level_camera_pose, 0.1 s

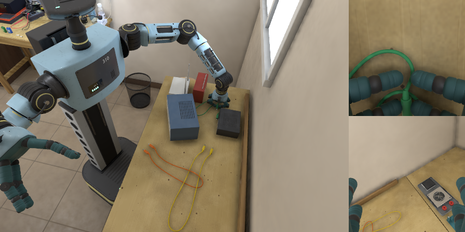R -255 447 200, 75 44 -49, -63 27 -73, 112, tips 19 -66 131, 19 66 131, -19 66 131, -19 -66 131. L 270 949 881, 4 99 15, 96 0 -29, 6, tips 19 11 109, 19 -11 108, -19 -12 110, -19 12 109. Base. Camera 946, 2 77 64, 100 -2 0
R436612300575544451437527427112t500500500i500500500m500500500r500500500 L568737470504599515596500471006t500500500i500500500m500500500r500500500 B500500500

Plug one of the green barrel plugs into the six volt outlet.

L567738470504599515596501471007m500501500r500499501
